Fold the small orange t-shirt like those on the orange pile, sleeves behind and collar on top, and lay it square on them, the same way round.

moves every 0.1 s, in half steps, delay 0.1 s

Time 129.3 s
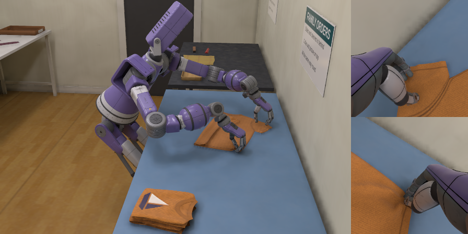C525 R576724651505600499594495465000t517548621i521557626m505552624r487549622e480686634 L618721717494600503407493535038t515480624i521427625m504427625r488426621e559678789

L513506486496500489500
L511508490497500492500
L508508493498500495500e498502499
L504508497500500496500e501498503
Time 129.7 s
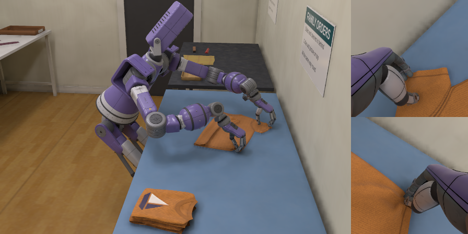C525 R576724651505600499594495465000t517548621i521557626m505552624r487549622e480686634 L621722714501600499406502535038t515480624i521427625m504427625r488426621e558680787

L503504499499500497500
L502502501
hold
hold
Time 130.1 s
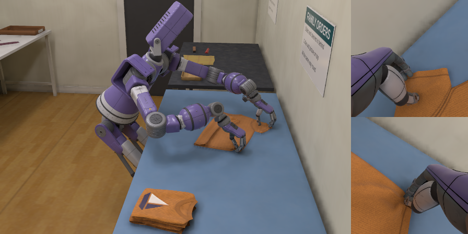C525 R576724651505600499594495465000t517548621i521557626m505552624r487549622e480686634 L622723714503600499406503535038t515480624i521427625m504427625r488426621e558679788

hold
L500504500
L500508500
L500510500
L501508498
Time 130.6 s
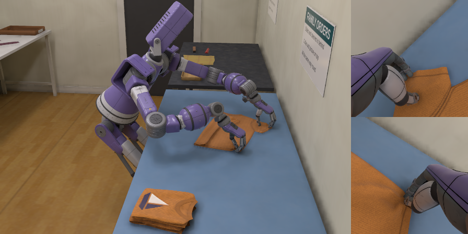C525 R576724651505600499594495465000t517548621i521557626m505552624r487549622e480686634 L622724714503600499406503535038t515480624i521427625m504427625r488426621e558680788

L500510500
Lt501500500
hold
hold
hold
hold
Lt502500501
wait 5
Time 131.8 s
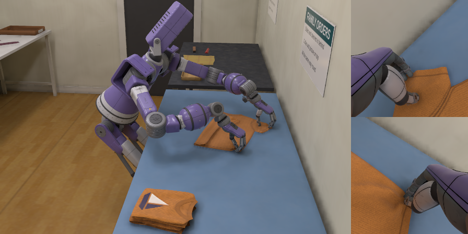C525 R576724651505600499594495465000t517548621i521557626m505552624r487549622e480686634 L622724714503600499406503535038t514479625i521427625m504427625r488426621e558680787

L500510500501500503500t502500500
L503510499503500504500
hold
L500508500501500503500t502500500
Lt501499500r500502500
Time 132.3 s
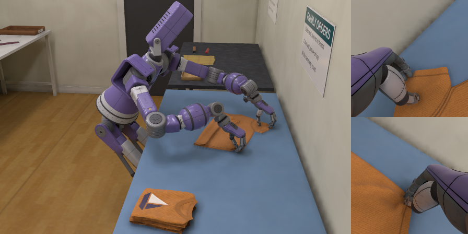C525 R576724651505600499594495465000t517548621i521557626m505552624r487549622e480686634 L622724714501600500406501535038t515480625i521427625m504427625r488426621e558679786

L497510501t501493499i500503500m500501500r500506500
Lt501485497i500508499m500504499
L496510500t502475493i499514497m500507498
L495510502t503469488i499519494m500511497r500503500
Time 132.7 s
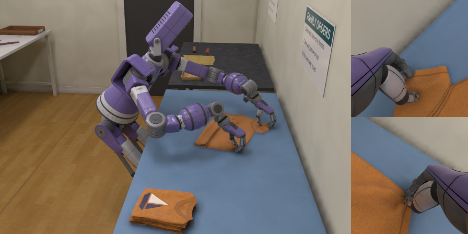C525 R576724651505600499594495465000t517548621i521557626m505552624r487549622e480686634 L622724714500600500406501535034t516477624i521428625m504428625r488430621e558680786

Lt502478492i499514496r500504500
L496506503t500492498i500507499m500505500r500505500
L496508503t500496499i500506499r500505500
L496510503t500499500i500506499m500501501r500505500
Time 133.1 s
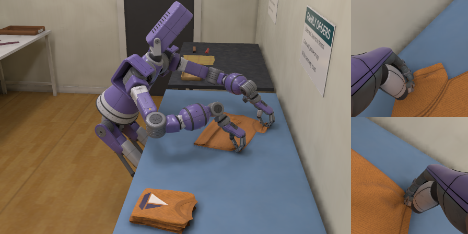C525 R576724651505600499594495465000t517548621i521557626m505552624r487549622e480686634 L621725714501600500406501535000t517454619i520440623m504439622r488436621e558680787

Lt499502502i500504500m500500501r500504500
L495510502t499504502i500503500
L495512502t499504502m500500501r500502500
L494512504t500501501i500502500m500501501r500502500
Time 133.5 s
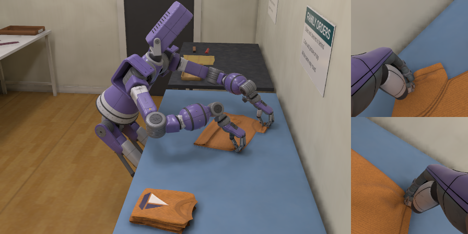C525 R576724651505600499594495465000t517548621i521557626m505552624r487549622e480686634 L621725714501600499406501535001t516457621i521442624m504440624r488441621e558680788

Lt500498500i500502500
Lt501494498i500504499m500502500
L495512502t501488496i500508498m500504499r500502500
L494512504t502486494i500510497m500505499
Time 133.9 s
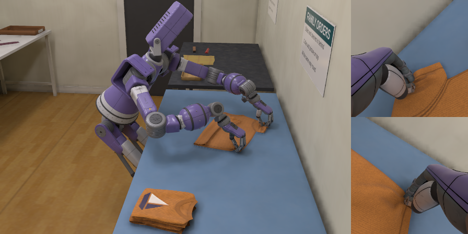C525 R576724651505600499594495465000t517548621i521557626m505552624r487549622e480686634 L620725714501600499406501535001t516458621i521443624m504441624r488443621e558680788

L494512504t503480490i499514495m500506498
Lt503477488i499517493m501507497r500502500
L495512502
L494512504t504474486i499520492m501507497r500502500
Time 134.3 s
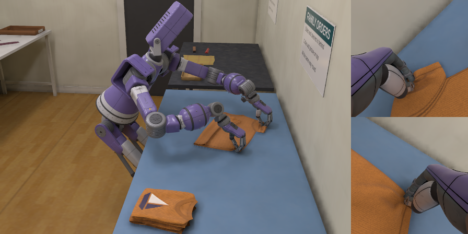C525 R576724651505600499594495465000t517548621i521557626m505552624r487549622e480686634 L619725714501600499406501535000t515455621i521443624m504445623r488445622e558681789

L495512502502500501500t505472483i498522490m500509496r500502500
L495512502t505471483m500510496
Lt505471482i496519491r500502500
Li498520490m501511495
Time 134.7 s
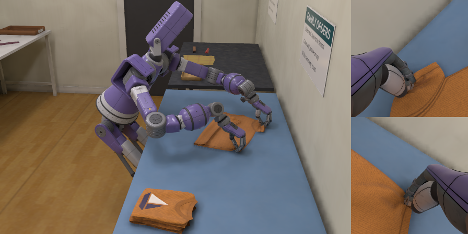C525 R576724651505600499594495465000t517548621i521557626m505552624r487549622e480686634 L619725714501600499406501535000t514453620i521446624m504444624r488447622e558681789

Lt507471482i499521490
Lm501512495r500501500
hold
Li498521490r500501500
Lt507470481r500501500
Li498521489m501512494
L497508501t507469481i498521489r500501500
R500500500 L496504503500500500500
R500498500498500499500 L496498503501500498500
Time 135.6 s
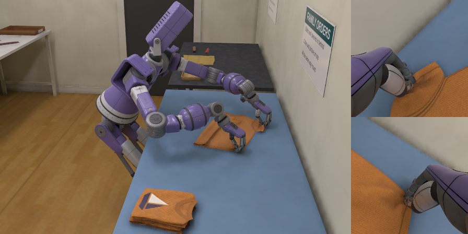C525 R576724651505600499594495465000t517548621i521557626m505552624r487549622e480686634 L618724715501600500406501535000t514453621i521447624m504445625r488449622e558681789

R499494502497500496500 L496488503499500497500
R497492501498500495500 L492478503498500495500
R496488500498500495500 L489470504498500495500
R493486501498500495500 L484468506498500495500
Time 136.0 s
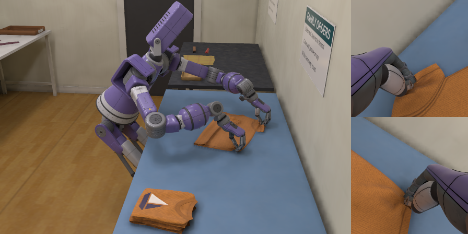C525 R575724651507600498593493465000t517548621i521557626m505552624r487549622e479686634 L618722715504600499406504535000t514453621i521447625m504445625r488450622e558681792

R492486503498500495500 L481466509499500493500
R489488506497500492500 L475468511497500492500
R489488506497500492500m500490494 L470468512496500494500
R487488505498500495500 L465470514498500495500
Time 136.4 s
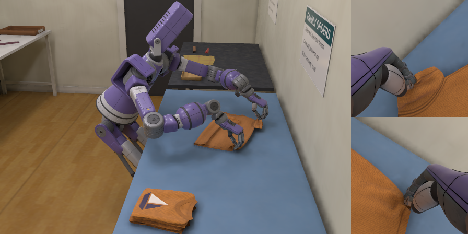C525 R574721652510599496593489465000t517548621i521557626m505552624r487549622e476686633 L614716716508600498407509535000t514453621i521447625m504445625r488450622e558680796

R487488505498500495500 L463474514499500493500
R484492506496500494500 L463478514499500493500e497494530
R484494506498500495500 L465482514498500495500
R487496505498500495500 L470486512497500496500
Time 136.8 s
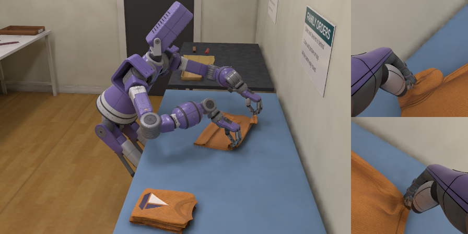C525 R571718653516599494592483466000t517548621i521557626m504552624r487549622e473686631 L606709720514599495407515534000t514453621i521447625m504445625r488450622e557679803

R491496505 L473492510497500496500
R492498503499500497500 L481494507499500497500
L487498505
hold
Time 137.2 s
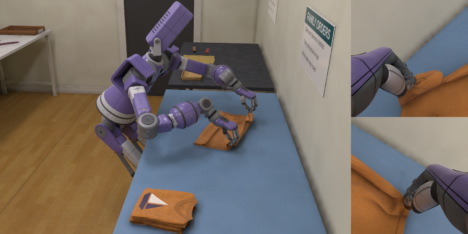C525 R569717654519598493592480466000t517548621i521557626m504552624r487549622e471686631 L601707722517598494408518534000t514453621i521447625m504444625r488450622e556680807

R500500500
hold
hold
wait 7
R497500501499500497500 L497500501
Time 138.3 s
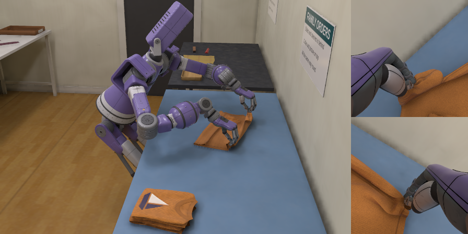C525 R569717654519598493592480466000t517548621i521557626m504552624r487549622e470686631 L600707722517598494408518534000t514453621i521447625m504444625r488450622e556680807

L494500504499500497500
R495500502 L487500505
R492498503499500497500 L481500507499500497500
R490498502498500495500 L479500508498500495500
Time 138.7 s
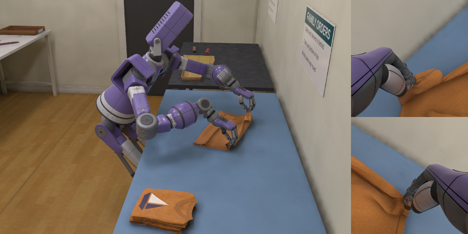C525 R568717654520598492592479466000t517548621i521557626m504552624r487549622e470686630 L598707723518598493408519534000t514453621i521447625m504444625r488450622e556680808

R490498502498500495500 L473500510499500493500
R487500505498500495500 L468502512498500495500
R487500505498500495500 L467502513496500494500
R487500505499500493500 L465502514497500492500e492502523
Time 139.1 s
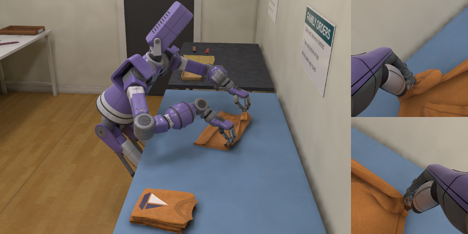C525 R565717655524597491591475466000t517548621i521557626m504552624r487549622e467686630 L592707725523597492409524534000t514453621i521447625m504444625r488450622e554682811

R485502504497500492500 L463504514497500492500
R484504506497500492500 L465508514497500492500
R484506506497500492500 L463514514497502492500
R486508507497500492500 L465520514499500493500
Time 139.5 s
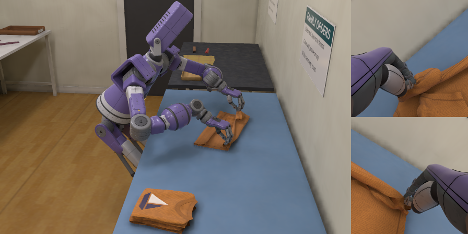C525 R562717656529595489589469467000t517548621i521557626m504552624r487549622e463687629 L585708728529595489411531533000t514452621i521447625m504444625r488450622e552683816

R487510505496500494500 L467522513498500495500
R487508505498500495500 L470524512496500494500
R487508505498500495500 L470522512497500492500
R489506504499500493500 L473520510498500495500
